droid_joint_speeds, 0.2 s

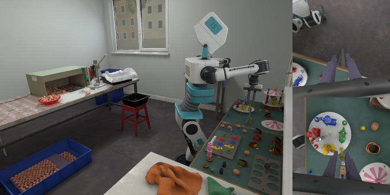R joints 102 16 -113 89 -77 70 17, 471 -46 863, 1 1 -100, 79 -61 0, 23. L joints 92 71 -90 114 -88 91 -147, 400 338 912, -1 0 -100, 17 99 0, 29. Torso joints 335. Base. Camera -402 -1484 1448, -1 95 -33, 100 0 -4

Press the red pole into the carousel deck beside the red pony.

[0.17, 0.06, 0.12, 0.05, 0.13, 0.18, -0.02, 0.82, 0.00, 0.00, 0.00, 0.00, 0.00, 0.00, 0.00, 0.78, 0.000, 0.000, 0.000, 0.00]
